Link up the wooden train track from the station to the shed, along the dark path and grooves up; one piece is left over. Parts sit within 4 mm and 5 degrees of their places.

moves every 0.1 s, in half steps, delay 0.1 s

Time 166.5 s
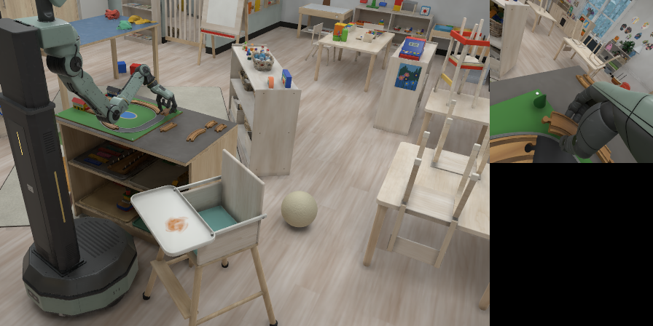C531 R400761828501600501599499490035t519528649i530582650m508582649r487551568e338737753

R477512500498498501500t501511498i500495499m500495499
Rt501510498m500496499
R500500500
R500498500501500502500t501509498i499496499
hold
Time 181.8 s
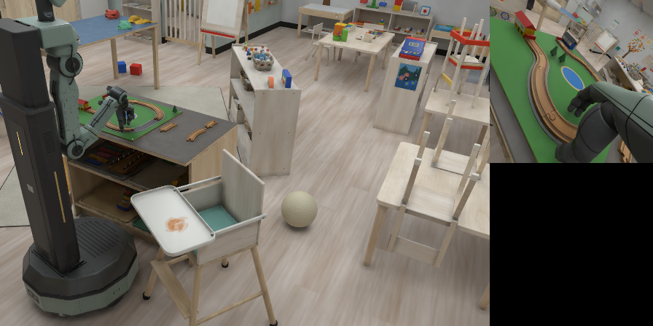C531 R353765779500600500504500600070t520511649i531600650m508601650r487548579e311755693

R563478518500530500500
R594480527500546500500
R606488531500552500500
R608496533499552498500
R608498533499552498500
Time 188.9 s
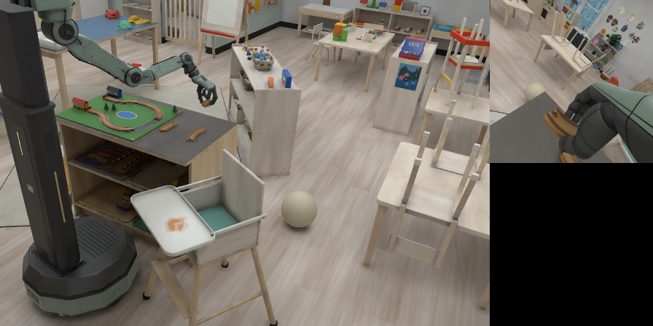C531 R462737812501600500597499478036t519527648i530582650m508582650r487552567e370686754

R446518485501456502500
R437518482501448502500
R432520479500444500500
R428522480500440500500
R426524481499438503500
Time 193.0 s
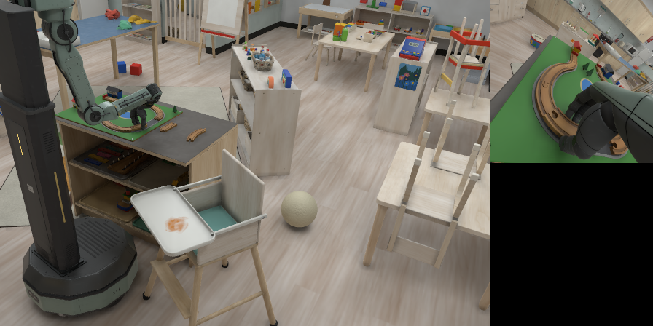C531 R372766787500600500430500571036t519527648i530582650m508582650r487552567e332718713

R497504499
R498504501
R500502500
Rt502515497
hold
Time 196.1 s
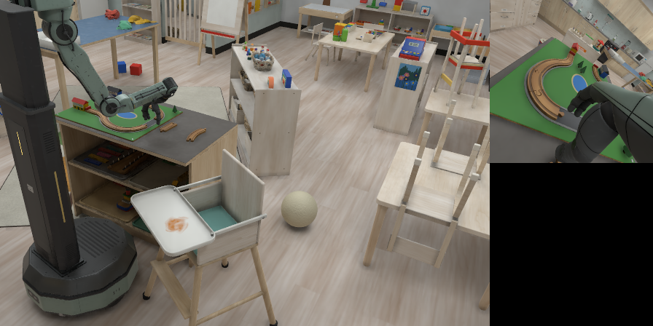C531 R392760793499600500421500562070t519511649i531600650m508601650r487548579e349712725

R568510521499486498500
R562514519501488497500
R548518515501490497500
R533516510499494498500
R514510504
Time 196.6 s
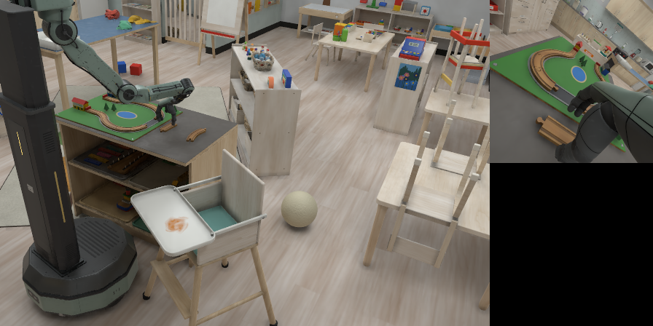C531 R409764798499600500414500552070t519511649i531600650m508601650r487548579e368698737

hold
hold
hold
R500518500502498499500t500503500i500498500m500498500
R501532502t500506500i500494500m500494500
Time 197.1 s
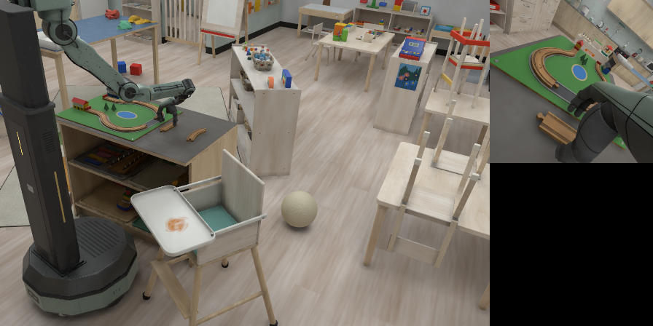C531 R410765799500600500414500551070t519511649i531600650m508601650r487548579e370696738

R501530502t500509500i500491500m500491500
R500520500t500511500i500490500m500489500
R499512498t500511500i500490500m500489500
Rt500510500i500495500m500494500
Rt500508500i500495500m500494500
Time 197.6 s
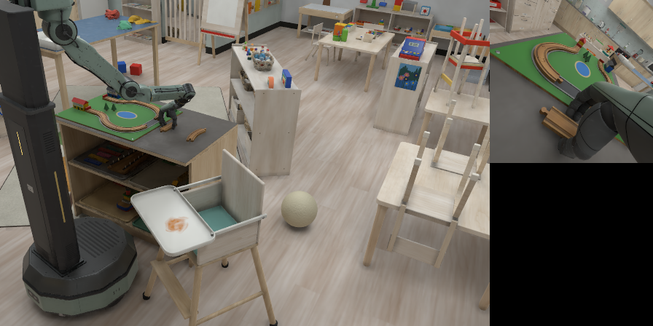C531 R410771799500600500414500551044t519524649i531587650m508587650r487548579e371695739

R498502501t500503500i500496500m500496500
R498498501t500500499i500499500m500499500
R498490501t501510498i499496499m500496498r500500499
R500474500t502520495i499492498m499492497r500500496
R499462498500502500500t502524494i499489497m499489496
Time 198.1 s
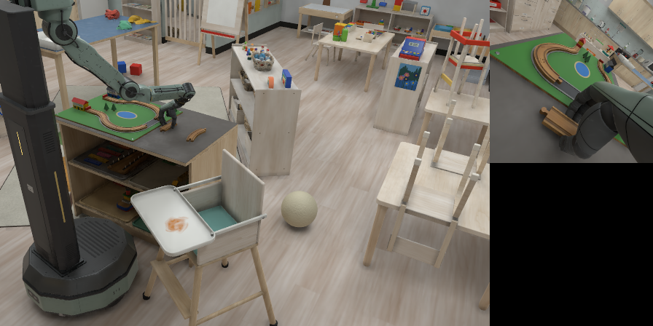C531 R410769799500600500414500551036t519528648i530584650m508583650r487548579e371695738

R498466501502510499500r500500496
R494478502500518500500i499488497m500488496r500500497
R488482502500534500500t502521495i499489498m500489497r500500497
R484480503500552500500i499490498r500501497
R482482502501558502500t502520495i499491498m499490497r500501497
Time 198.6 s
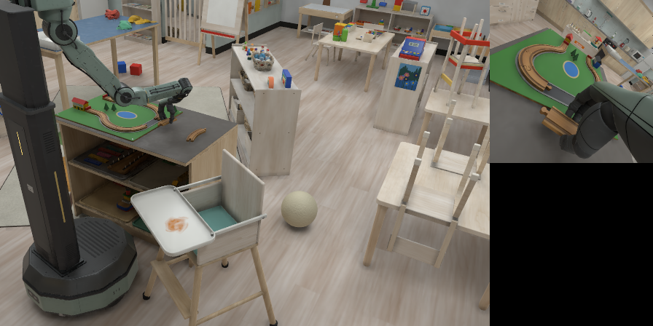C531 R408761799501600500426500568034t519529648i531583650m509583650r487548573e365701734

R482486504501558502500t501518496m499491497r500501497
R482492504500558500500t501516496i499492498m499492497r500501497
R482498504500558500500t501515497i499493499
R482502504502558499500m500493498r500502498
R482502504502558499500t501514497
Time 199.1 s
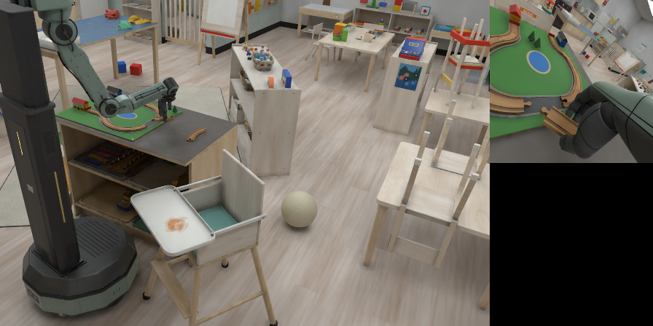C531 R403759800500600500475500597035t519529648i530583650m508583650r487550568e349712723

R482500504500556500500
R482500504500556500500t501513497i500494498m500494498
R482500504500558500500t501512497
R482500504499558498500t501512498
R482500504499556498500t501513498
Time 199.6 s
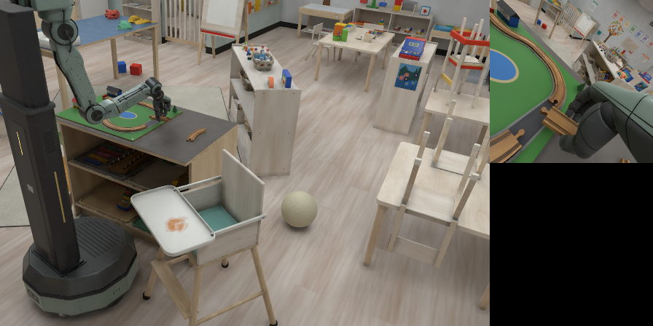C531 R399759801500600500530500595035t519528648i531583650m508583650r487552567e333718715

R482500504500556500500t501516497i499493499m499492498
R483500506500556500500
R483500506502554499500t501515497m500493498
R482502504500554500500t501513497i499494498
R482500504500556500500t500511498i499495499m500494498
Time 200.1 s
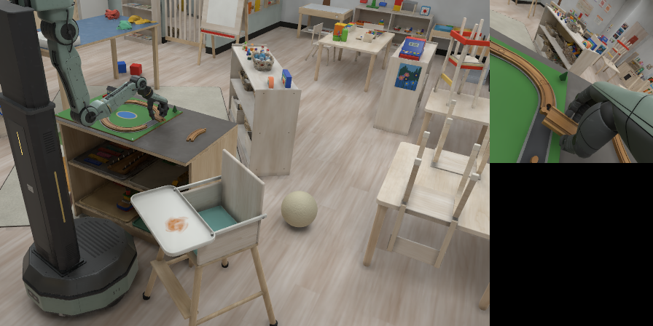C531 R394759802500600500575500567035t519529649i531583650m508583650r487552567e325719711

R485500505500556500500t500510498
R485500505500556500500t500511498i500495499
R483500506500558500500
R482500504498558501500m500495498
R482504504498558501500
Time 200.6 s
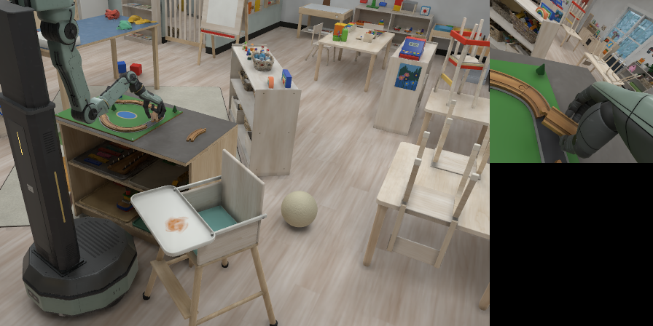C531 R389759804501600501598499517035t519528649i531583650m508583650r487552567e324719716

R482508504501558502500
R482516504499558503500
R483524506499558503500
R487522505498546501500
R492514503498530501500
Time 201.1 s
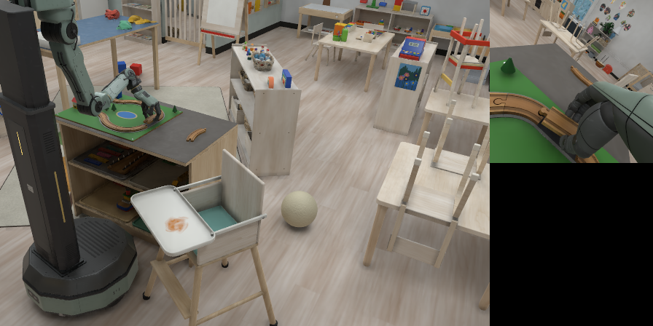C531 R384763805500600501593500463035t519528649i531583650m509583650r487552567e327715729

R496506501501516502500
R497502499
Rt502512498m499494498
hold
hold
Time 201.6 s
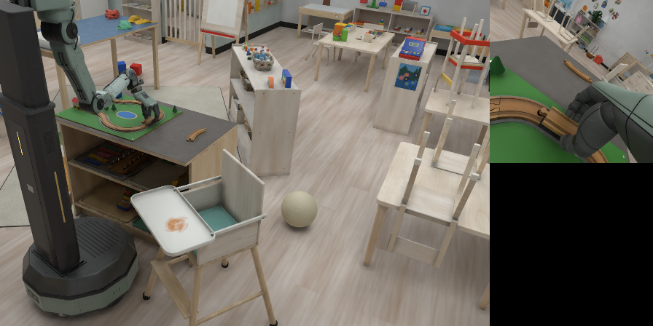C531 R383764805500600500589500454035t519529649i531583650m508583650r487552567e328714734

R500502500
R500504500
R500504500
R500504500
R499504503
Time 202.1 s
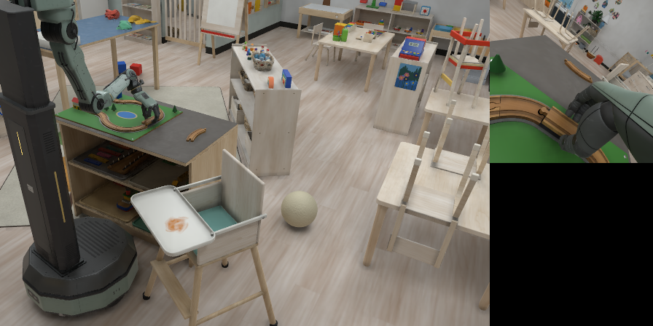C531 R384765805500600500589500454035t520529649i531583650m508583650r487552567e328714734

hold
R500502500
R501502497
R502502499
hold
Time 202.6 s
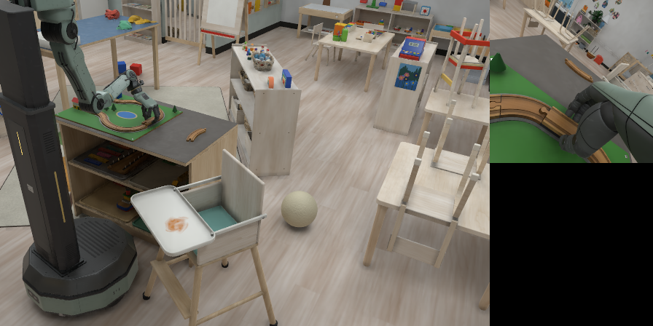C531 R384766805500600500589500454035t520529649i531583650m508583650r487552567e328714734

R500502500
R497502499
R497502499
R500504500
R500506500t500512498i499494499
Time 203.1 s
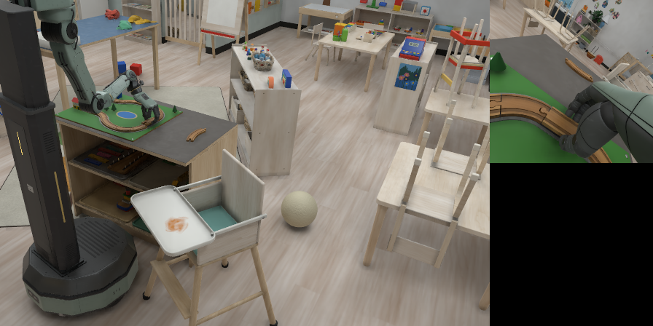C531 R383766805500600500589500454035t520529649i531583650m508583649r487552567e327714734

R500506500
R500506500
hold
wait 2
R500498500t500511498m500496500
R500490500502500499500
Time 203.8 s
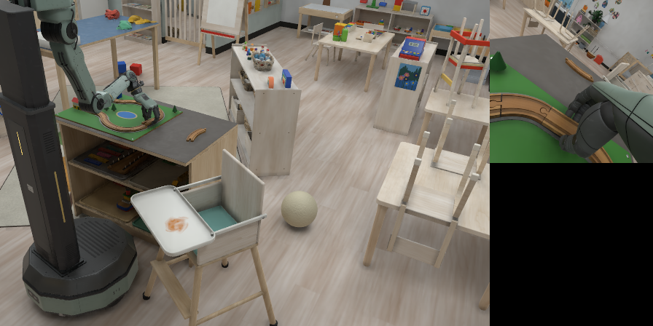C531 R383767805500600501589500454035t519528649i530583650m508583649r487552567e328714734

R500488500
R500488500504500499500t501510498i500495499m500495498
R500492500t501508498i500496499
Rm500496498
hold
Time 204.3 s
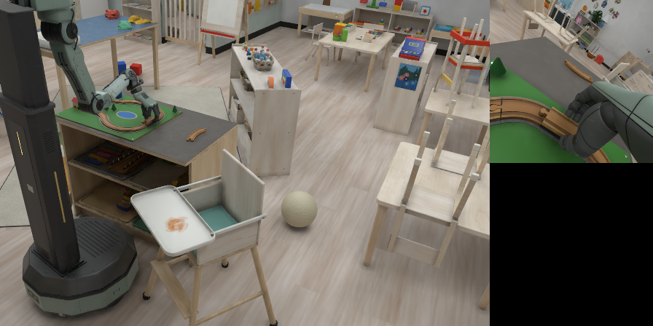C531 R383764805501600503589501454036t519528649i531583650m508583650r487552567e327714733

Rt501511498i499495499m500495499
Rt501516496i499493498m500493498
R499500498503500497500
R499500496507500496500t502516497i499492499m500492498
R499500496506500498500
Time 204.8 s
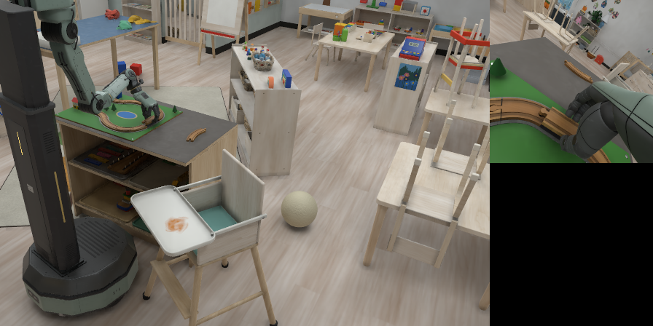C531 R384764805502600504589500454035t519529648i531583650m508583650r487552567e327714732

R499500498
R500502500
Rt501513497i499494498m499494498
R500502500t501510498i499495498m499495498
R500504500t501509499
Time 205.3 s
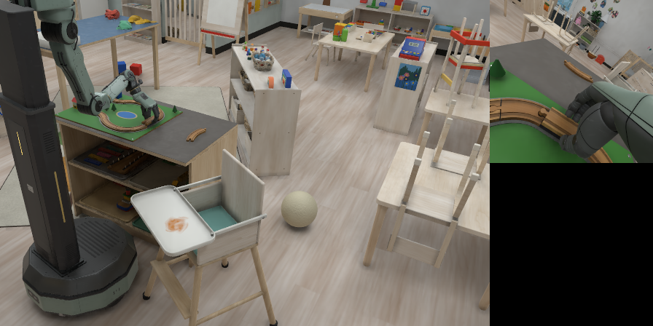C531 R383765805502600506589501454035t519529649i531583650m509583650r487552567e326715730

R500504500t501509498i500495499
R498502501t501513497i500494499m500494498
R500502500t501514497
R504502499t501515497i499493498
R502502499m500493498
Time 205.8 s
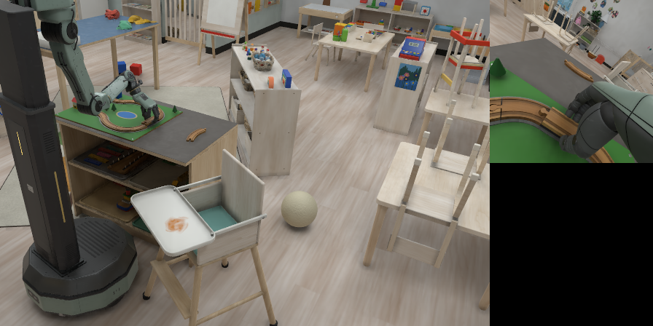C531 R383766805502600506589501454035t519528649i531583650m508583650r487552567e326715730

R501502502
R498502501i499493499
R497502499t501516497
R499502498
R502504499t501515497
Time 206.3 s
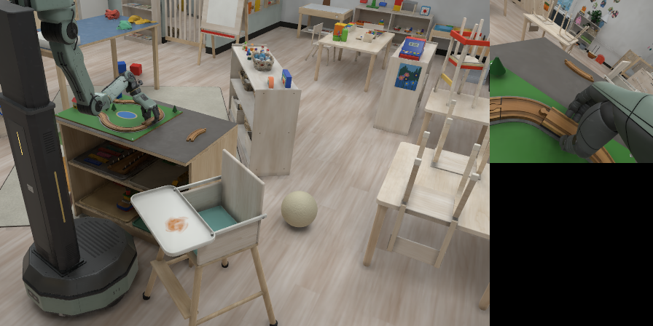C531 R383766805502600506589501454035t519529649i530583650m508583650r487552567e326715730

R502506499
R501504502t501512497i500494498m500494498
Rt501511498i500494499
R500500500m500495499
Rt501512498m499494499
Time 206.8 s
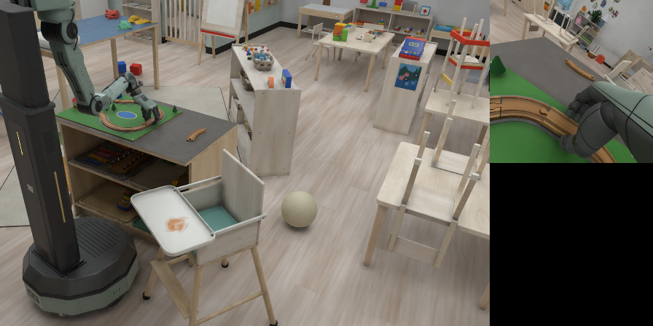C531 R384767805502600506589501454035t519528649i531583650m509583650r487552567e326715730

hold
Rt501509499i499496499m500496499
Rt500503500i500499500m500499500
Rt500500499i500501500m501500500
Rt500500499m500501500
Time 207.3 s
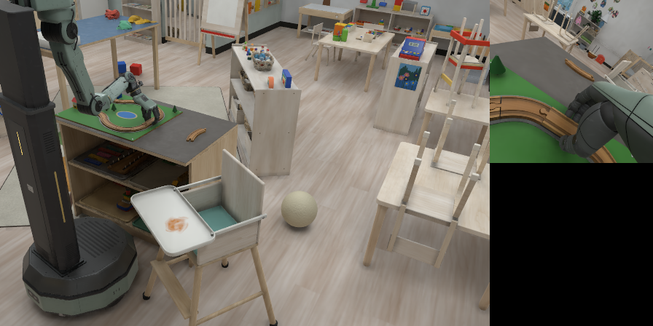C531 R384767805502600506589501454036t519527649i531583650m508583650r487552567e326715730

Rt500500499i500501500m500502500
R500500500t500499500i500501500
Rt500497501i500503500m500504500
Rt500494501i500506500m500508500r500499503
Rt501495500i500507500r500499506
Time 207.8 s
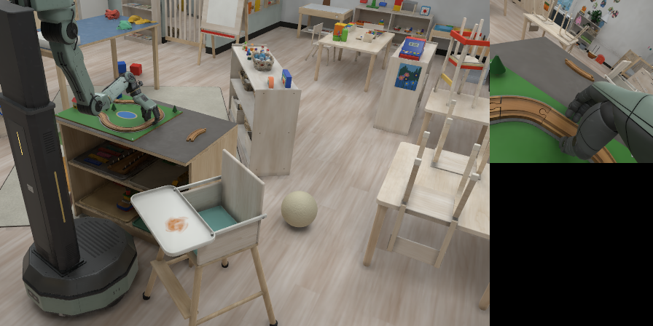C531 R384767805502600506589501454041t519525649i531585650m509585650r487552567e326715730

Rr500499506
Ri500502500r500499507
Rr500499506
Rr500498505
hold
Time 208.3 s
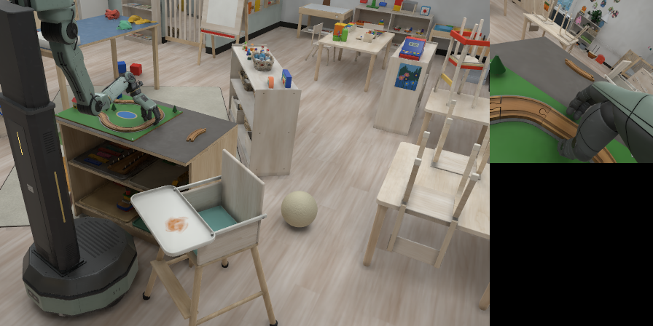C531 R384767805502600506589501454053t519520649i531592650m509592650r487550577e326715730

R500498500
R500490500
R500478500
R500460500
R500444500
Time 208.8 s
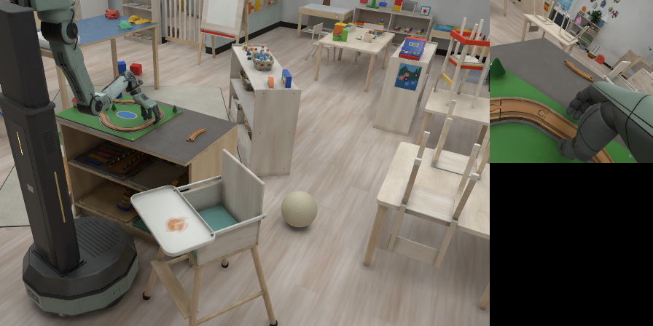C531 R384765805502600506589501454053t520520649i531592650m509592650r487548579e326715730

R500434500
R500432500
R500440500500500500500
R500450500
R500464500
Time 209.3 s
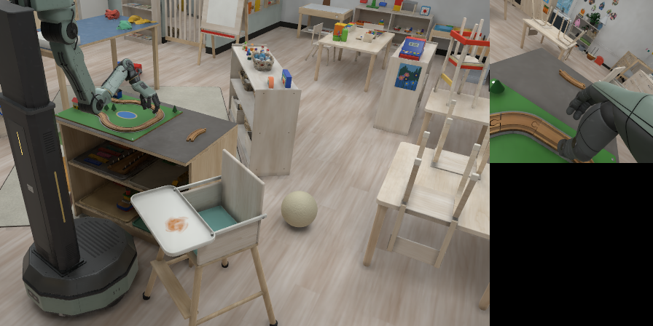C531 R383748805503600507589501454053t520520649i531592650m509592650r487548579e327714733

R501478502
R501490502
hold
hold
hold
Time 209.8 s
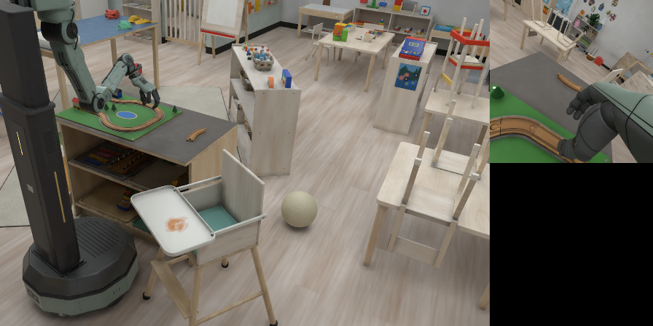C531 R384742805502600506589501454053t520520649i531592650m509592650r487548579e328713735

hold
hold
hold
hold
hold
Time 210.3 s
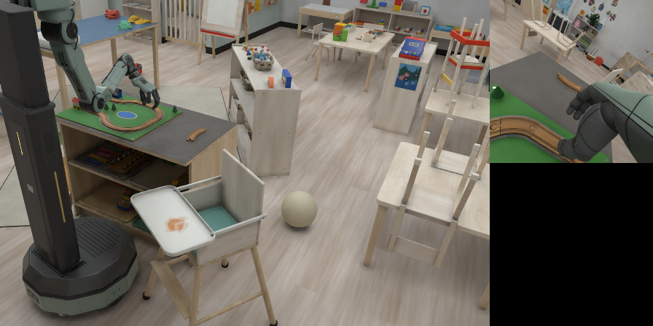C531 R384742805502600506589501454053t520520649i531592650m509592650r487548579e328713735

hold
hold
hold
hold
hold
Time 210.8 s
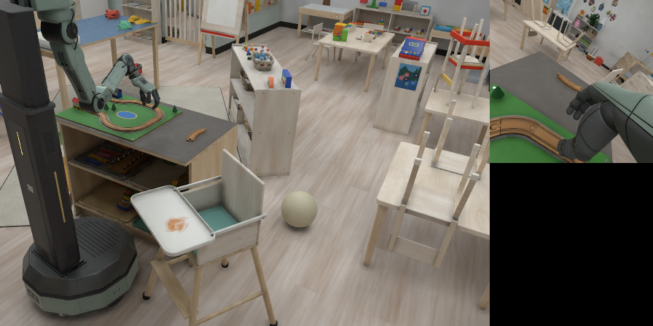C531 R384742805502600506589501454053t520520649i531592650m509592650r487548579e328713735

done
